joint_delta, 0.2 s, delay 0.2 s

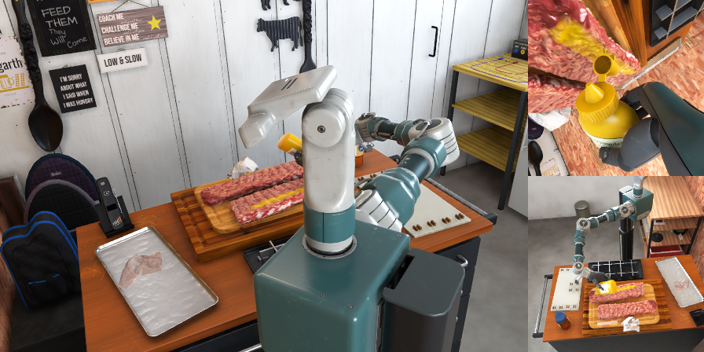R joints 48 98 -68 63 -6 66 -34, 473 -624 191, 100 4 -7, -7 81 -58, 44, tips 14 15 124, 21 74 126, 4 74 125, -12 73 122, -27 69 109. Torso joints 776. Base. Camera -207 476 826, 53 -70 -48, -82 -57 -8

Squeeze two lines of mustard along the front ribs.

R523419560377408558543485t498512498i500492498m500494499r500498500l500500500 B500500500
